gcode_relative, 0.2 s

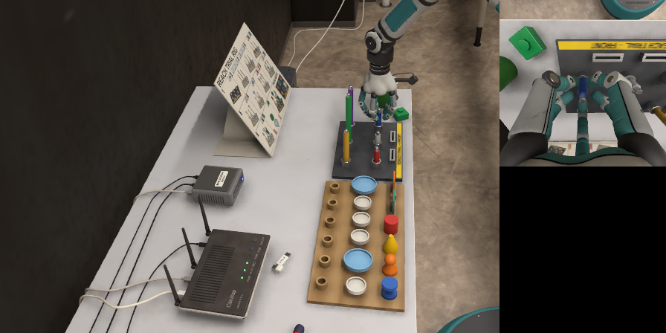R 483 -396 78, -2 1 -100, 81 59 -1, 31, tips 0 -23 146, 22 -7 146, 14 19 146, -14 19 146, -22 -7 146. Base. Camera 464 1168 1087, 22 -76 -61, -97 -20 -10

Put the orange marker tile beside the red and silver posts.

G91 G1 X-2.1 Y1.9 Z18.9 A0.0 B0.0 C0.0 S31.2
